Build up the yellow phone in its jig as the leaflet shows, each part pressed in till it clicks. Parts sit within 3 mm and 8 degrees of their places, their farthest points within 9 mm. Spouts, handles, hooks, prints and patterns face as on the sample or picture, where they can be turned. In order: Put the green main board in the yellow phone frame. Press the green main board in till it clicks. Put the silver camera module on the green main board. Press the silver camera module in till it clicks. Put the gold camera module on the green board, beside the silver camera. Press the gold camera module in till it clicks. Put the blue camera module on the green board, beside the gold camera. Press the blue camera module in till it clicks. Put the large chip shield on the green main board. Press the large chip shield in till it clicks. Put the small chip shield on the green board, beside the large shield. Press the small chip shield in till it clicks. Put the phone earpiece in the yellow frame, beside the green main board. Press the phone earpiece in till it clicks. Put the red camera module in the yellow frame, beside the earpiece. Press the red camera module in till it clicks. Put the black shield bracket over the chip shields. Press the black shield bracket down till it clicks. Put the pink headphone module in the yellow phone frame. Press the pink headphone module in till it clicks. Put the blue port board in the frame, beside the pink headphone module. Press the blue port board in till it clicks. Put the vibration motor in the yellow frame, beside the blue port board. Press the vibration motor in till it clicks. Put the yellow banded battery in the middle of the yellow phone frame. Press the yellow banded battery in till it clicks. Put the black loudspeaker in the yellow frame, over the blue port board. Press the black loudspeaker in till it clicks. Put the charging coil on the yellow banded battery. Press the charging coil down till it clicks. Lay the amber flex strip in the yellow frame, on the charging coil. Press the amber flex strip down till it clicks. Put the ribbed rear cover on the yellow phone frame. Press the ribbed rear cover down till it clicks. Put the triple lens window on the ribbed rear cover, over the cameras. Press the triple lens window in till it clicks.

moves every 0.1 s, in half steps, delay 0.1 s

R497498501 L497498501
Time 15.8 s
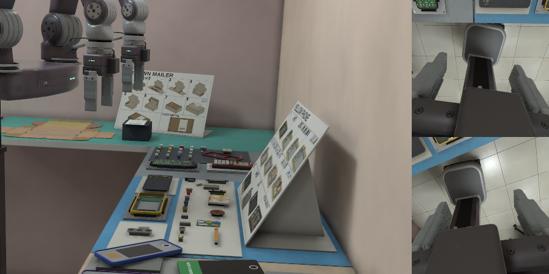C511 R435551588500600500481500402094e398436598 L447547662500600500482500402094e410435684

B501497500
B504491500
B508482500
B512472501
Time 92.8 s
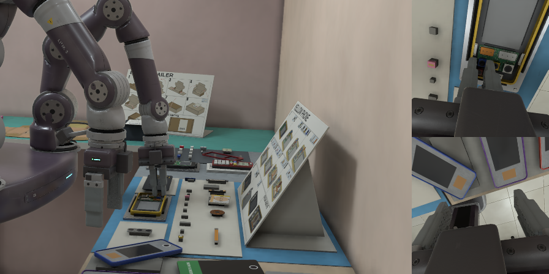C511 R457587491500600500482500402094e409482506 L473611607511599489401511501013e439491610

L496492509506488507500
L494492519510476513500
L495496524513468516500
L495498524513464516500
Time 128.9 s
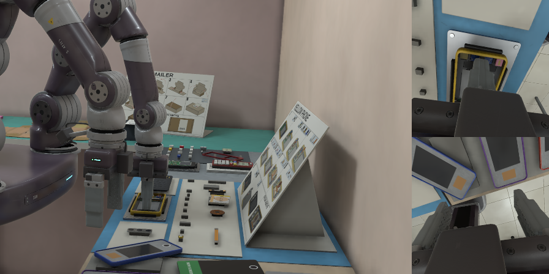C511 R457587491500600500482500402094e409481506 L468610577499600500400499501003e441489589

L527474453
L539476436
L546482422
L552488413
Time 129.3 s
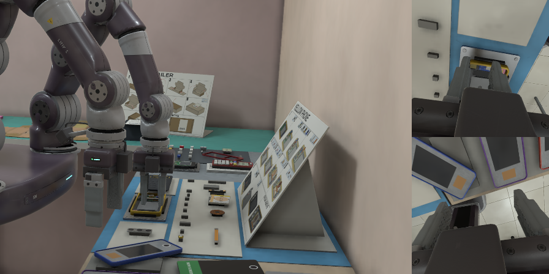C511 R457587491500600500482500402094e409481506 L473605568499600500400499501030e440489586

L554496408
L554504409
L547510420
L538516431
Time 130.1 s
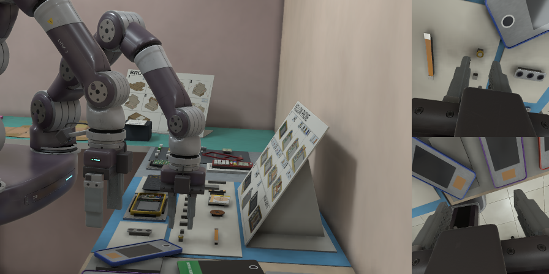C511 R457587491500600500482500402094e409481506 L491608538499600501400499501030e451504569

hold
hold
L499506504498500499488
L499514504
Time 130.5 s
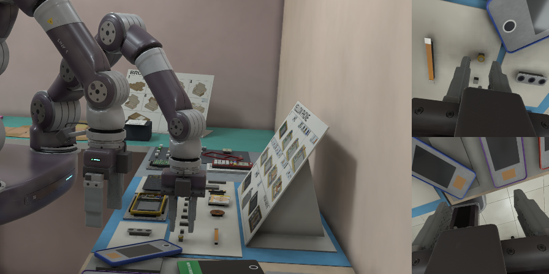C511 R457587491500600500482500402094e409481506 L492609538499600500400499501030e451505568

L499514502
L499510502
hold
hold
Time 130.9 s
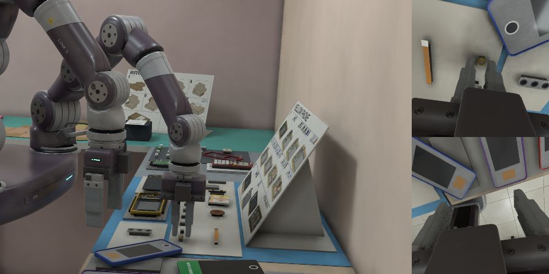C511 R457587491500600500482500402094e409481506 L492612538500600500400500501018e452506568

hold
L499500502500500500491
hold
hold
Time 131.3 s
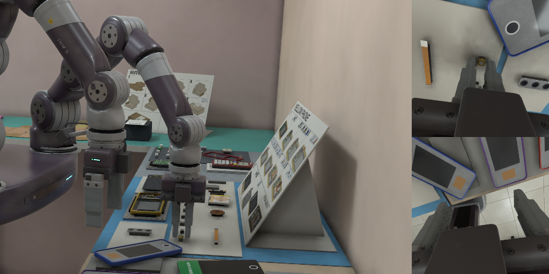C511 R457587491500600500482500402094e409481506 L492612538500600500400500501010e452506568

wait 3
L497494501
L497488501
L499484502
L499482504
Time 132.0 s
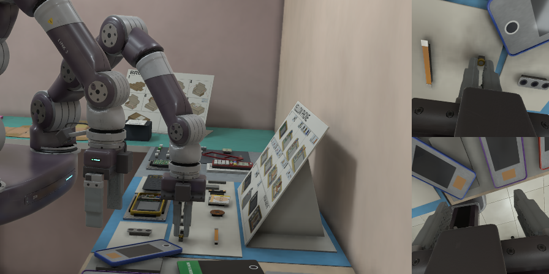C511 R457587491500600500482500402094e409481506 L492611538500600500400500501010e452506568

L492478514501500498500
L487474527500500494500
L479472548499500491500
L470476565501500487500
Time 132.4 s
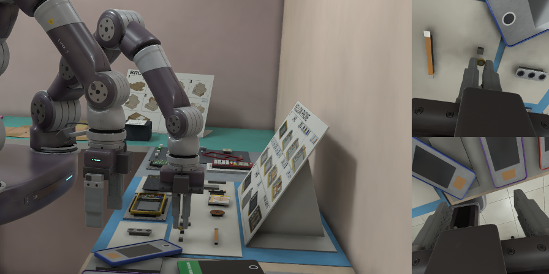C511 R457587491500600500482500402094e409481506 L491607540502600500400502501010e449502570

L464482580500500485500
L460488589500500483500
L458494593500500483500
L459500591502500484500
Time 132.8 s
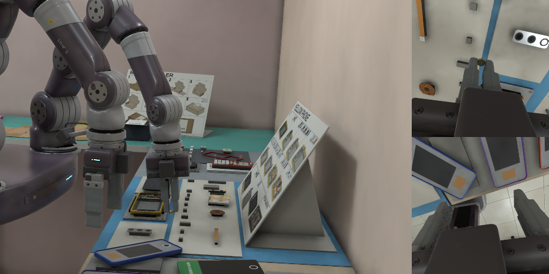C511 R457587491500600500482500402094e409481506 L484603556513599499401513501010e441491580

L463508582501498486500
L468514569501498487500
L474520550501500492500
L482522529
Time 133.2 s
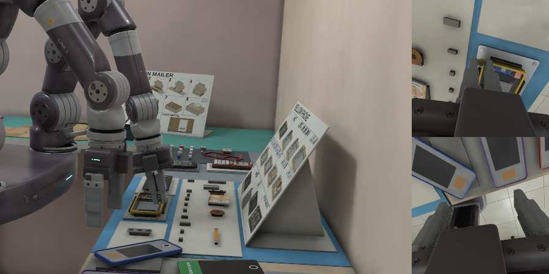C511 R457587491500600500482500402094e409481506 L476605573524597499403524500010e434487588

L490514513501500498500
L498504506
hold
hold
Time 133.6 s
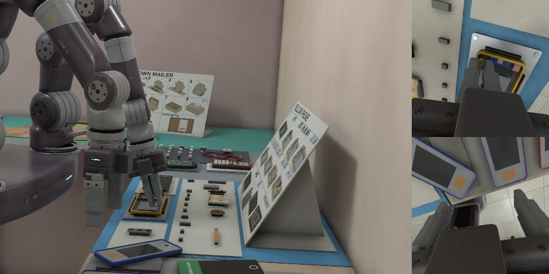C511 R457587491500600500482500402094e409481506 L474608577526597499403526501010e432490591

L497508501
L497516503
L499516502
L499512502
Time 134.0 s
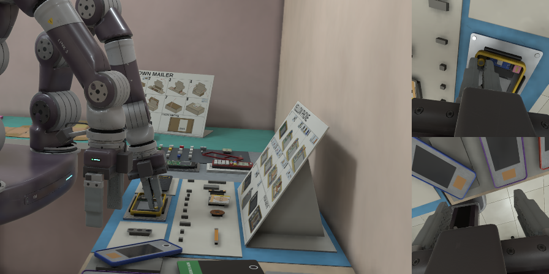C511 R457587491500600500482500402094e409481506 L474610577525597499403525501010e433491590

hold
L497500501501500498504
hold
hold
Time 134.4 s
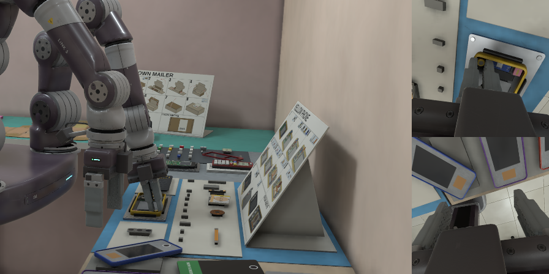C511 R457587491500600500482500402094e409481506 L474612577526597500403526501015e433493591

hold
hold
hold
L500490500
L500484500501500503500
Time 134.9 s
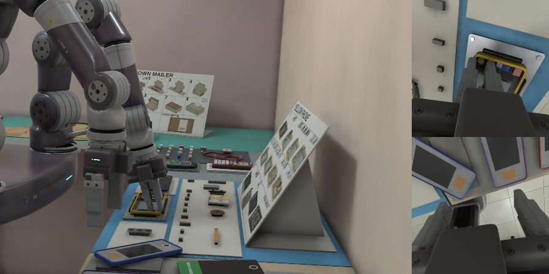C511 R457587491500600500482500402094e409481506 L474612577526597500403526501014e432493591

L497490501501500507500
L497500501499500513486
L499502504500500515500
L500502506502500516500
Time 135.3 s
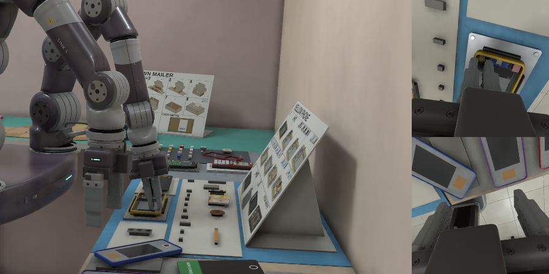C511 R457587491500600500482500402094e409481506 L474610578520598500402520501000e437490589

L499500504501500518500
L495498502500500522500
L494498500499500523500
L496502500498500516500
